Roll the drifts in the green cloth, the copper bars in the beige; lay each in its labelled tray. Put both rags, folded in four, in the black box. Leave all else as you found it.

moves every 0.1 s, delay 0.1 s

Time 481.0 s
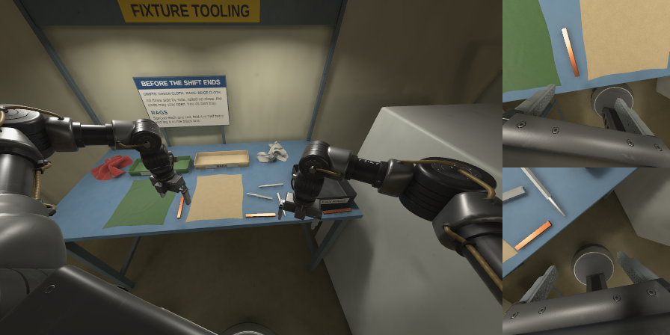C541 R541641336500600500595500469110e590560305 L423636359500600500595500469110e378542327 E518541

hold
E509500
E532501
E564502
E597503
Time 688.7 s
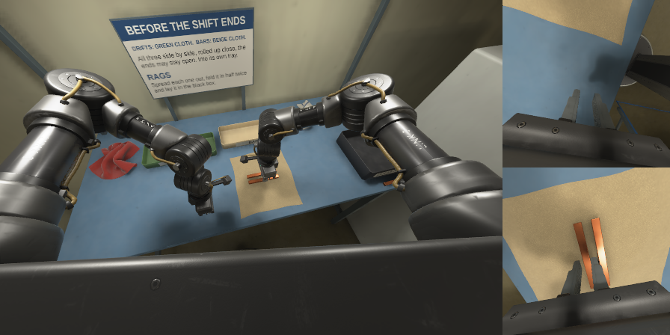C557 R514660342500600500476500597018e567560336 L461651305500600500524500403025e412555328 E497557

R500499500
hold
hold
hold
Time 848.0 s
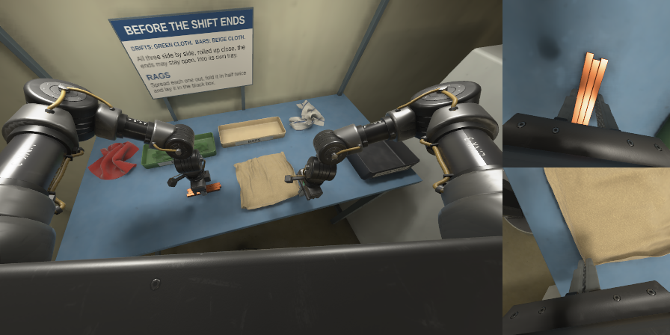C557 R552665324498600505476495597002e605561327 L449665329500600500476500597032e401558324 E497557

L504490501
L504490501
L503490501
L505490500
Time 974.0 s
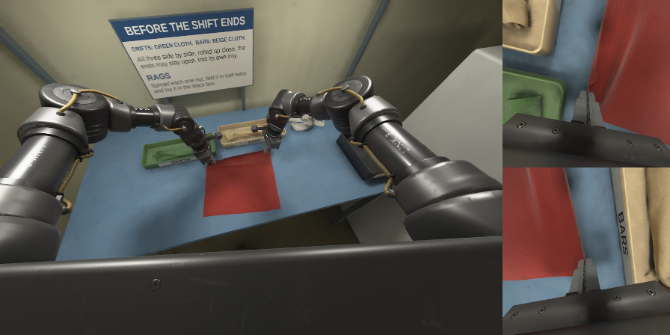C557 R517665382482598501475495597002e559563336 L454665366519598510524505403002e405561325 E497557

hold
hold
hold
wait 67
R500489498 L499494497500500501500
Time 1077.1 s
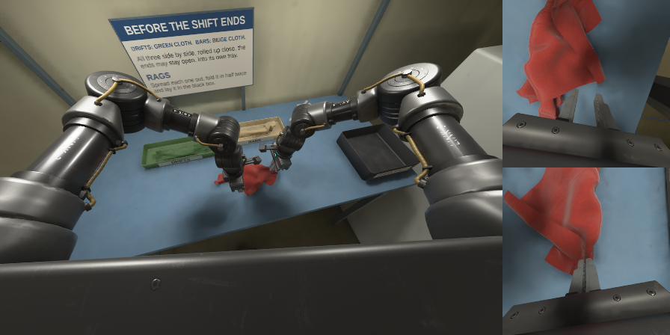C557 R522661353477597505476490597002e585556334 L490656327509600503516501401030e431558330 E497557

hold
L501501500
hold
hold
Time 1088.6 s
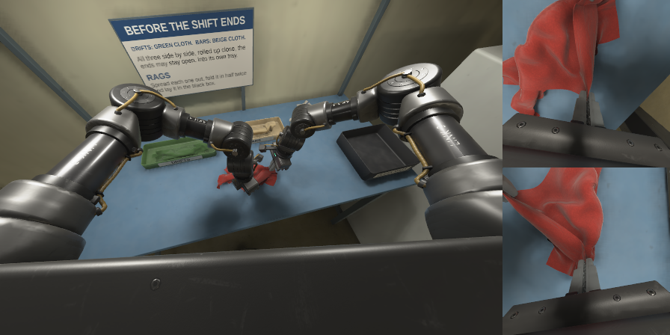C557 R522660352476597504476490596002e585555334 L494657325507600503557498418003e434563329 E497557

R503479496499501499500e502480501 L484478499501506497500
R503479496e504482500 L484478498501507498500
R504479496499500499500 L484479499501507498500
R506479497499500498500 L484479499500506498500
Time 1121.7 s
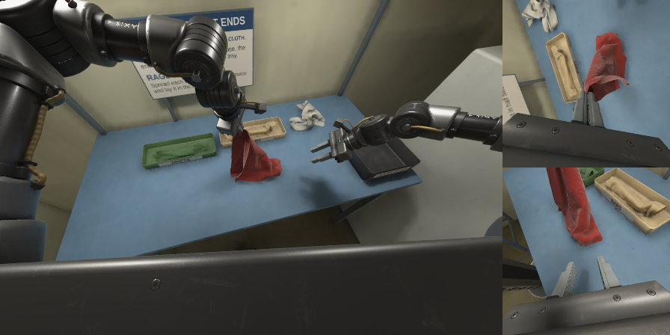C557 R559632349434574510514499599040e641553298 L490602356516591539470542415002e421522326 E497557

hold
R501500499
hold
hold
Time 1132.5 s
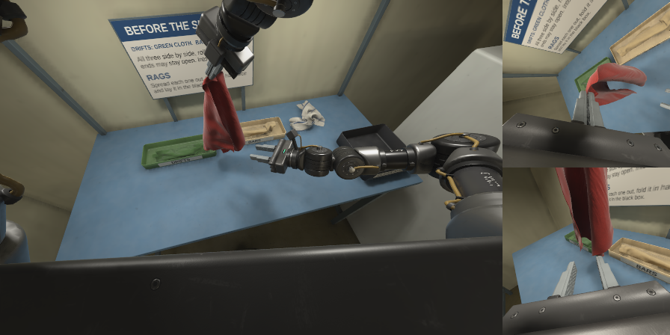C557 R500619345413530539541500591034e621580311 L473558361449577538566563460002e462484300 E497557

R482502504501498501500
R482502503501498501500
R484502503500498501500
R490502502
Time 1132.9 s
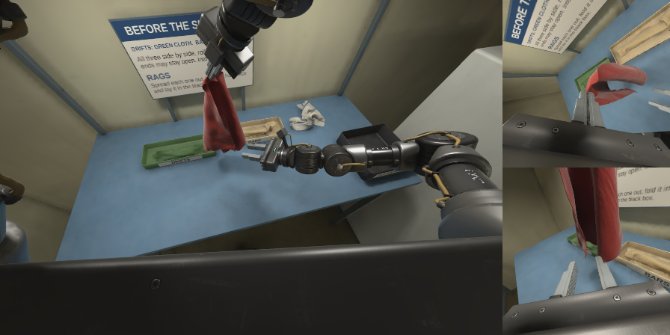C557 R492619347411528537538500592034e615582315 L473558361449577538566563460002e463484300 E497557

hold
hold
hold
hold
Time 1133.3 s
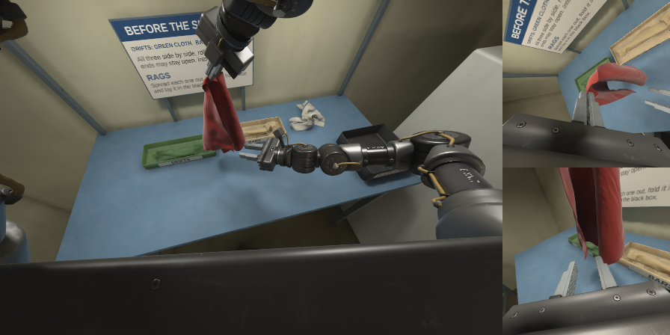C557 R491620347411528536538500593034e614583315 L473558361449577538566563460002e462484300 E497557

hold
hold
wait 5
R494501502500499500500
R488501503
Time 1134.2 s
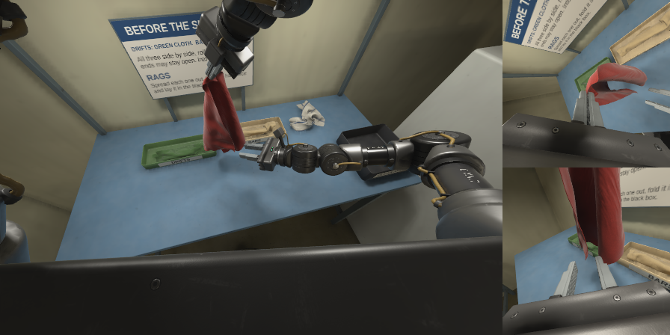C557 R491620347411528536538500593034e613583316 L473558361449577538566563460002e462484300 E497557

R485501504e486500509
R486501504500499500497
R487502505
R486502504500499500500
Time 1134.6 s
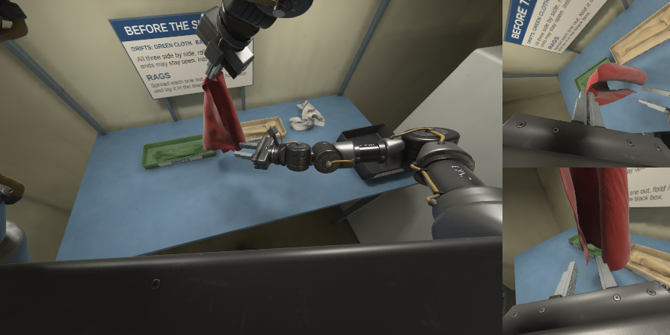C557 R486620349410528535536500593032e608583319 L473558361449577538566563460002e463484299 E497557

R486502504
R486501504500499500500
R487501504
R487501504500499500500
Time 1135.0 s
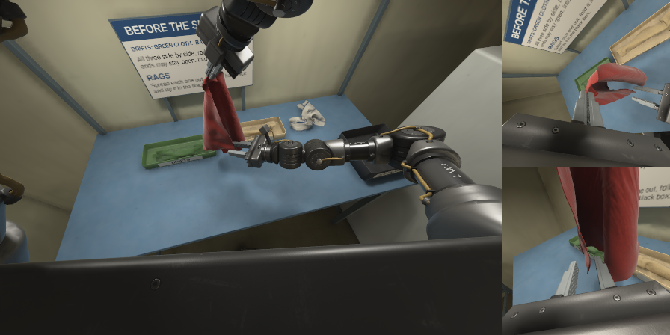C557 R479621351410528533535500594031e602584322 L473558361449577538566563460002e462484300 E497557

R492501502
hold
hold
R501501500500500500489
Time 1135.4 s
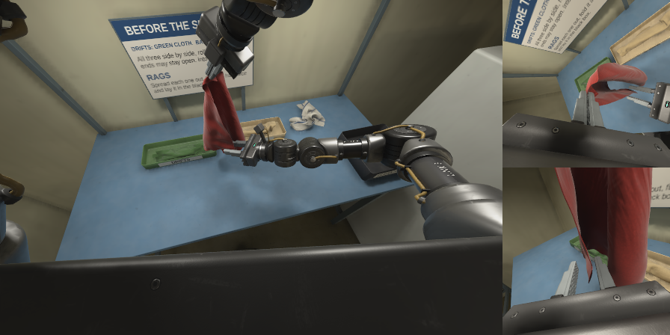C557 R477621351410528533534501594031e600584322 L473558361449577538566563460002e463484300 E497557

R500501500
hold
hold
R500500499500500500490
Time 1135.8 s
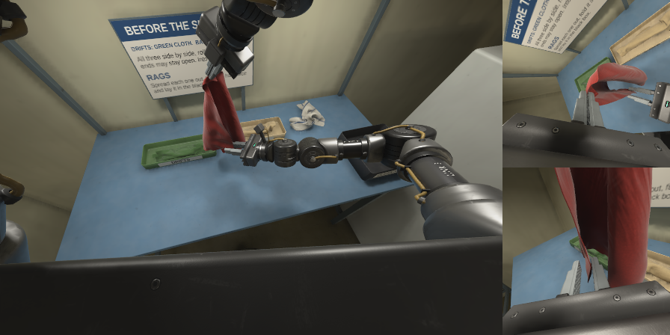C557 R477621352410528533534501594020e600584322 L473558361449577538566563460002e463484299 E497557

hold
hold
R500500500501500500495
R500500500500500500495
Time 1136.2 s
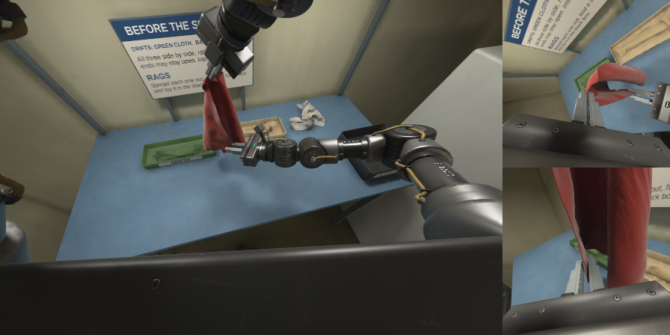C557 R477621351410528533534500594002e600585322 L473558361449577538566563460002e462484300 E497557

R500501500500500500500
hold
hold
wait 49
R512493504499498494500e508476506 L496504498500505497500e484490497
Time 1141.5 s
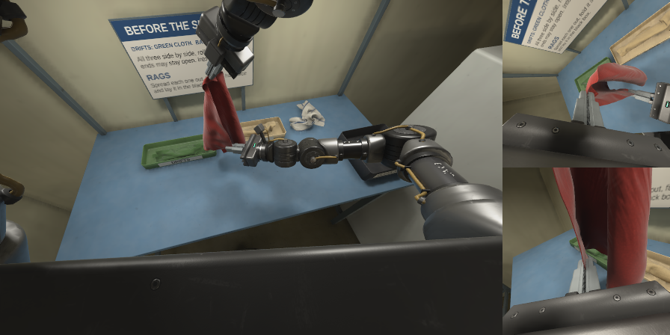C557 R477621351410528533534500594002e600585322 L473558361449577538566563460002e462484300 E497557

R524486508499496488500e516456509 L492509495500511493500e466482495
R529483510499495485500e518448508 L489511492500514491500e455483497
R529484508499494485500e515450505 L489511491500514491500e452489499
R529483509499494485500e513452503 L490510493500514491500
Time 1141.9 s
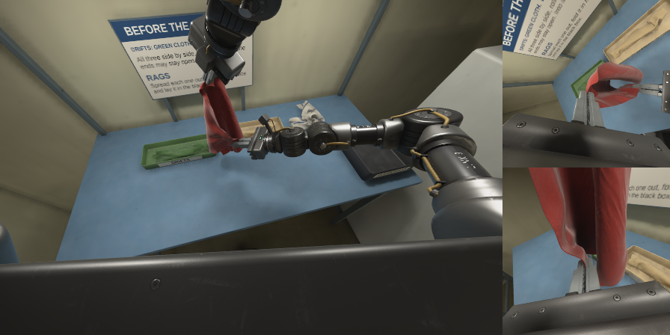C557 R486616354414542527529496596002e607566325 L469562359463581546565558450002e446478298 E497557

R530483509499495485500e510453501 L492511494499514491500e449500505
R531484509498495485500e507455500 L493511493499514491500e449504506
R530483509498494485500e504456499 L492511492499514491500e450506503
R524481505499493485500 L493510491497513492500
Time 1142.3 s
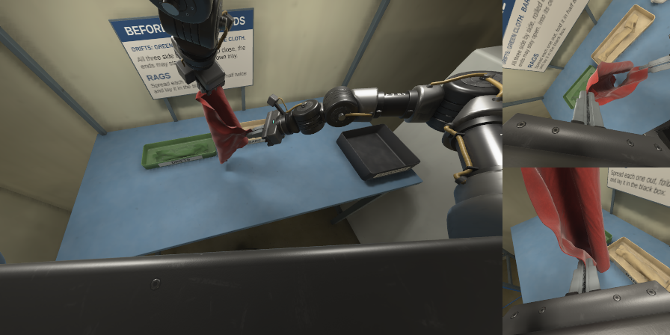C557 R499609358423560520520493598002e610547325 L466567356484585551560549437002e425479300 E497557

R518479500501492485500 L495510489495512493500
R515478497501491485500 L497510489494512494500
R515478497501491485500 L497511489493513494500
R515478498501492485500 L497512488493513493500
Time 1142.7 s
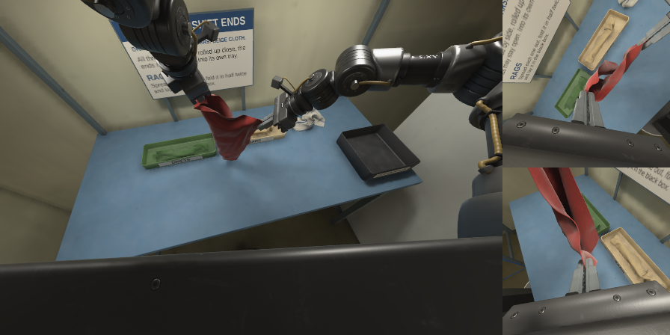C557 R508600358435575512506489599002e608531325 L464571352501589546551539423002e410483300 E497557

R515479498500492485500 L497511488493512493500
R515478498500491485500 L497510488493512494500
R515478498501491485500e481462495 L497511488493513494500
R516478498501492485500e479462494 L497511488493513494500
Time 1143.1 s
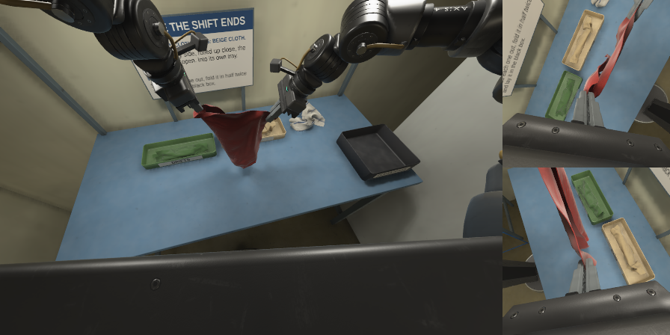C557 R514590358452587506492488599002e601516323 L463575347517592535539526412002e396490300 E497557

R515479497500492485500 L497510487493512494500
R512487491496494488500 L499509485490508496500
R510496485493496491500 L502509482487505499500
R510500482491497492500 L505508482485503501500e506502505
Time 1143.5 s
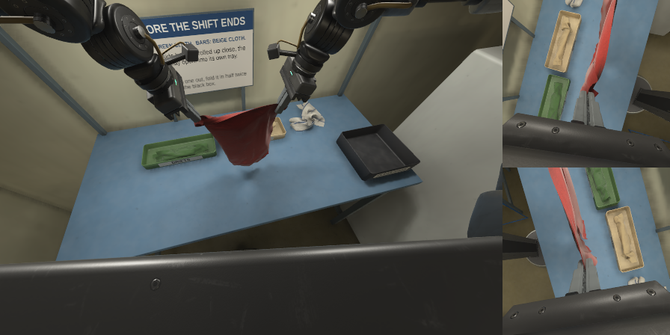C557 R520583355469595500480494598002e595505322 L462580341528594519527512404002e390496301 E497557

R511501482490497492500 L506508482485503501500e508502506
R510501482490498492500 L505508481485503501500e507504507
R507500483491498493500 L502508481485502501500e507505508
R503500489494498495500 L500505488491501500500
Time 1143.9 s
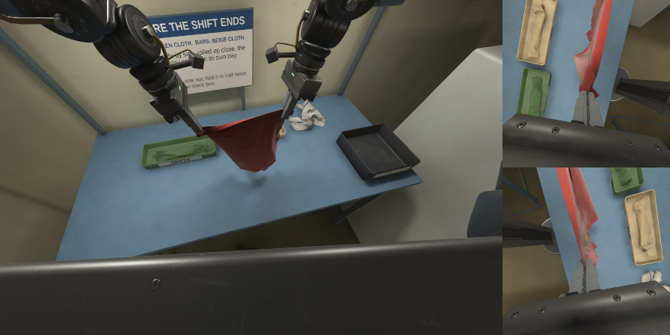C557 R524583347480597485477510597002e588502321 L464582333527596497523491403002e392497304 E497557

hold
L500500499499501500500
hold
hold
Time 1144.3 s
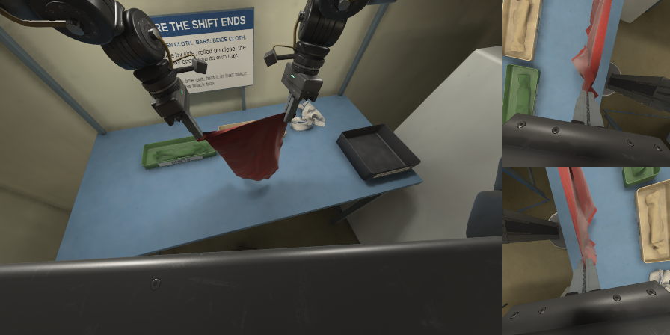C557 R525583345483597482476514596002e588502322 L464583331528596492522485403002e393497304 E497557

hold
hold
hold
hold
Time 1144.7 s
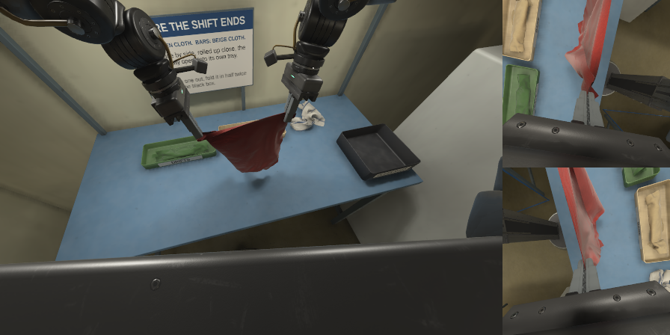C557 R525583346483597482476514596002e588502322 L464583331527596492522485403002e393497304 E497557

hold
hold
hold
hold
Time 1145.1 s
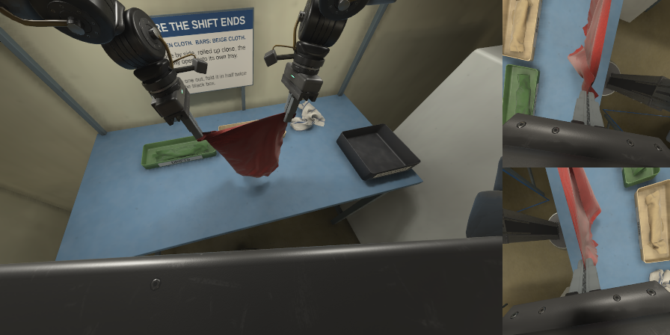C557 R525583346483597482476514596002e587502322 L464583331527596492522485403002e393497304 E497557

hold
hold
hold
hold
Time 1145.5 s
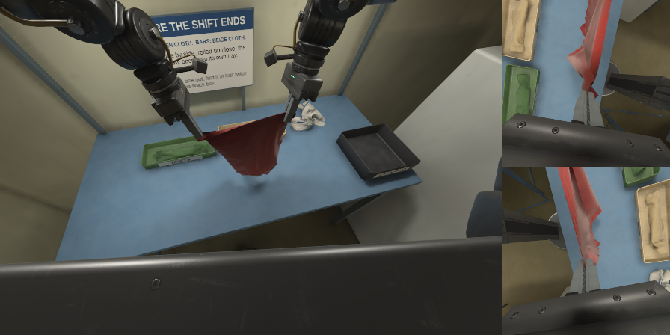C557 R525583346483597482476514596002e588502322 L464583331527596492522485403002e393497304 E497557

hold
hold
hold
hold
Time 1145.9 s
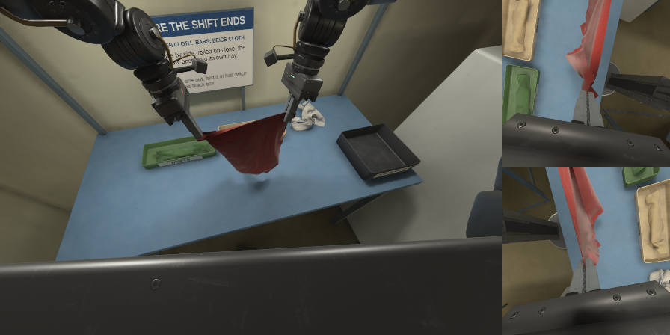C557 R525583346483597482476514596002e588502322 L464583331527596492522485403002e393497304 E497557

hold
hold
hold
hold
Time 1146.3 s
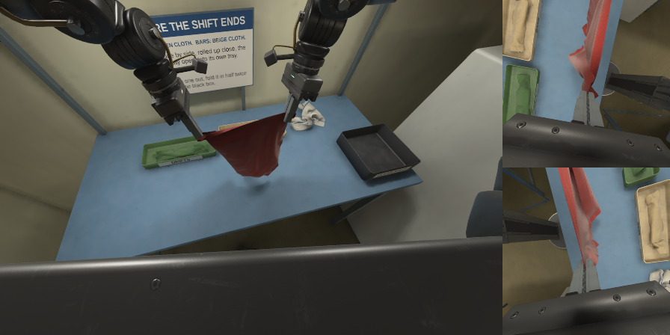C557 R525583346483597482476514596002e588502322 L464583331527596492522485403002e393497304 E497557

hold
hold
hold
hold
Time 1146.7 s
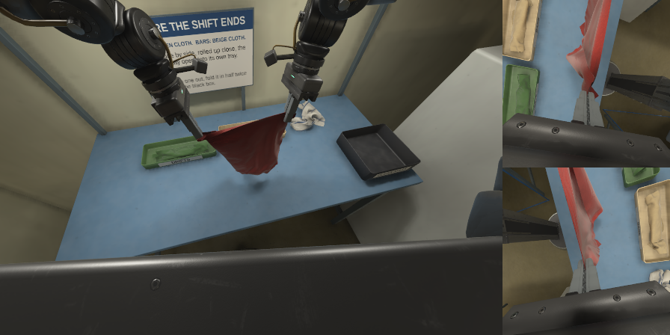C557 R525583346483597482476514596002e588502322 L464583331527596492522485403002e393497304 E497557

hold
hold
hold
hold
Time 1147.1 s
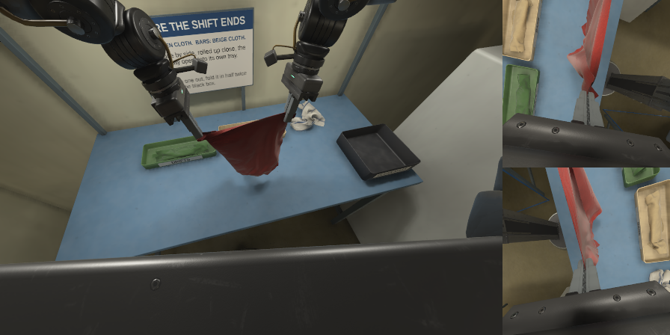C557 R525583346483597482476514596002e588502322 L464583331527596492522485403002e393497304 E497557

hold
hold
hold
hold
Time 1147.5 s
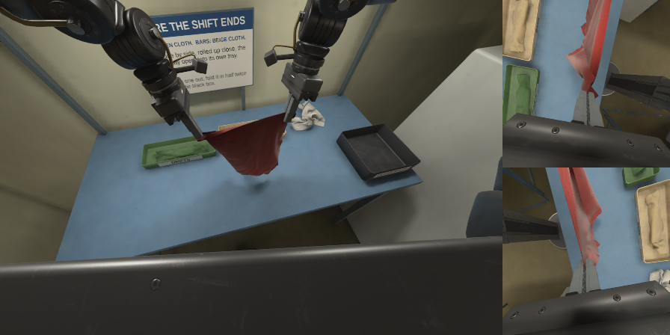C557 R525583346483597482476514596002e588502322 L464583331527596492522485403002e393497304 E497557

hold
hold
R498497501501494497500 L499503500502499499500
R496494502502488493500 L499506501503498498500
R493492503503485492500 L497507500504498498500
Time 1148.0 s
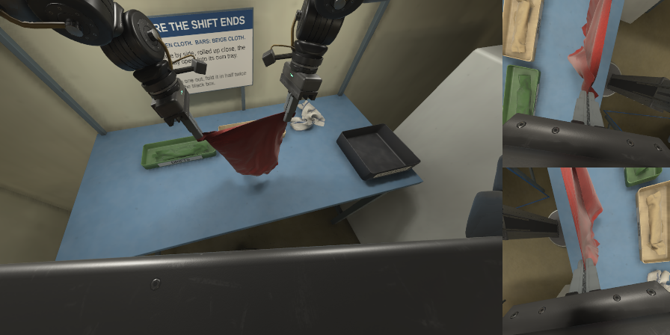C557 R524582346489598482469514594002e581499321 L464584331529596494523487403002e391498304 E497557

R492491503503485492500 L497506501504498498500
R494492503503485492500 L498506501504498498500
R496492503503485492500 L500506501504498498500
R496492503503486492500 L500506501505498498500
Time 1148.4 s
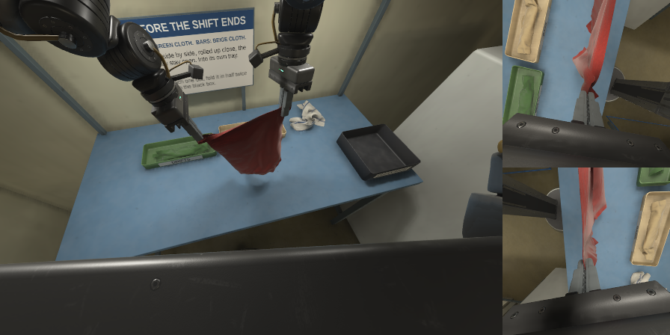C557 R522578348504599485450515585002e568493319 L464587331531595501525492404002e388500303 E497557

R494492503503486492500 L500506501505498497500
R494492503503485492500e465486488 L499506501504498497500
R493492504503485492500 L498506501504498498500
R494492504503485492500 L498506501504498498500
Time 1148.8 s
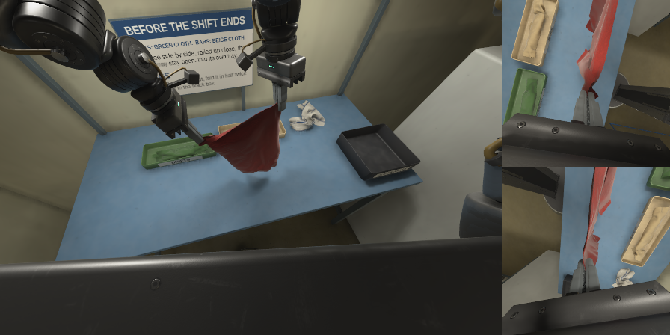C557 R519575349518598492435518574002e554488314 L463589332535593508528498404002e385503303 E497557

R495492504503485492500 L499506501504498498500
R495492504503485492500 L500506502504498498500
R494491504503485492500 L500506502504498497500
R494492504505485493500 L500507502503497497500
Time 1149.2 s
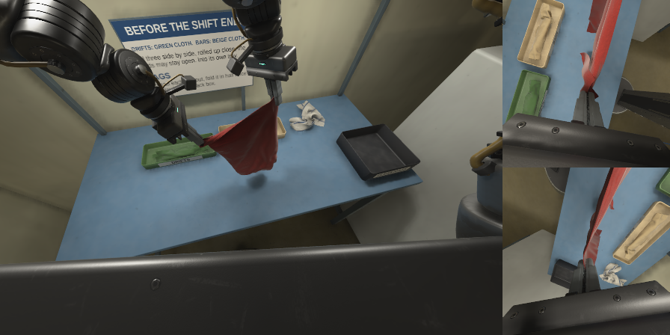C557 R516571351530595501422524558002e541485309 L463592333538592514531502405002e382506303 E497557

R493493504506485494500 L502507502503497496500
R494495504506484494500 L504508503503498496500
R495494505507484494500 L504508503503498496500
R494494505507484494500 L504508503502497496500
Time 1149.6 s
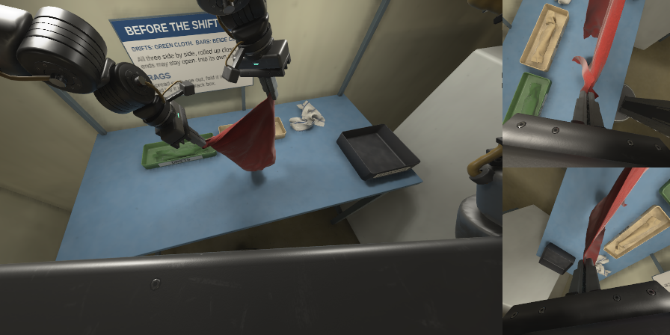C557 R514568353537591518413527542002e535482303 L464595334542589520534504406002e380510303 E497557

R493493504507484494500 L504508503502497496500
R493494503506484494500 L503508503502498496500
R493494504506484494500e496496493 L503508503503498496500
R493494504506484494500e497497495 L504507503503497496500
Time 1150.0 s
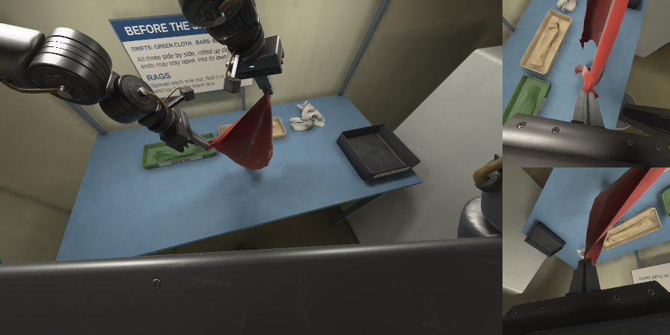C557 R511565355538585535408532523002e532479299 L465598336547585524538505408002e378516304 E497557

R493493505507484494500e497496493 L504508504502497496500
R493493504507484494500e498496494 L504508504502498496500
R493493503506484494500e501498498 L503508503502498496500
R492493503506484494500e501497497 L503507503503497496500
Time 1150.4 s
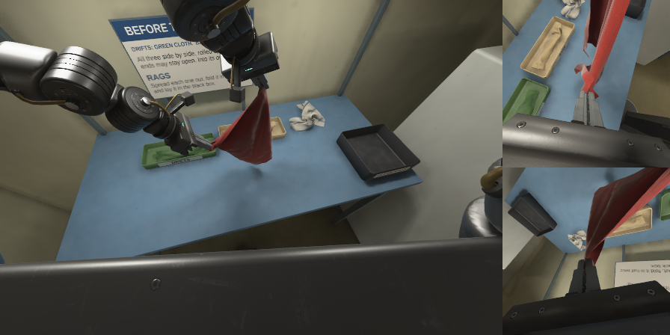C557 R508562356535578552408539504002e531478297 L467601337551581528542506409002e376521305 E497557

R493494504507484494500 L504508503503497496500
R494495504507484496500 L506508503502498496500
R495496504507484499500 L507507503502498496500
R496497504507485500500 L508507504502498496500e499510503
